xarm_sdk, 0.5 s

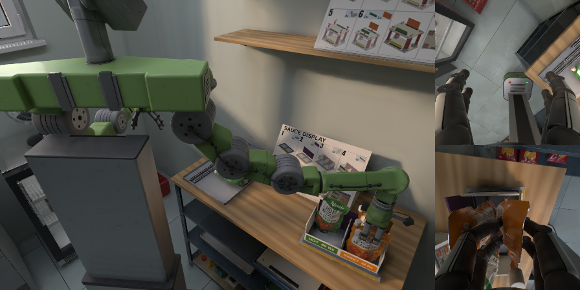R 80 -773 142, 0 0 -100, -87 50 0, 2, tips 18 -8 145, 18 10 147, -18 15 146, -18 -4 146. L 612 172 275, 0 0 -100, 0 -100 0, 126, tips 18 74 147, 18 -74 147, -18 -74 147, -18 74 147. Base. Camera -569 -349 931, 83 11 -54, 10 -99 -5
right.set_servo_cartesian([79.8, -773.4, 141.9, 180.0, 0.0, -119.9])
right.set_gripper_position(14)
right.move_thumb(17.8, -8.3, 145.3)
right.move_index(18.4, 9.7, 146.8)
right.move_middle(-18.4, 14.6, 146.4)
right.move_ring(-18.4, -3.9, 145.6)
left.set_servo_cartesian([612.2, 171.9, 275.1, -179.9, 0.1, 0.0])
left.set_gripper_position(850)
left.move_thumb(18.4, 74.0, 146.6)
left.move_index(18.4, -74.1, 146.5)
left.move_middle(-18.4, -74.1, 146.5)
left.move_ring(-18.4, 74.1, 146.5)
base.move(0.0, 0.0, 0.0)

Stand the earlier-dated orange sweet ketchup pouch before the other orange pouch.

right.set_servo_cartesian([80.0, -772.8, 136.1, 180.0, 0.0, -119.9])
right.set_gripper_position(843)
right.move_thumb(18.3, -72.0, 146.2)
right.move_index(18.4, 75.9, 144.9)
right.move_middle(-18.4, 75.2, 145.1)
right.move_ring(-18.4, -75.6, 145.5)
left.set_servo_cartesian([612.3, 172.3, 275.0, -180.0, 0.1, 0.0])
base.move(-0.1, -0.1, 0.0)
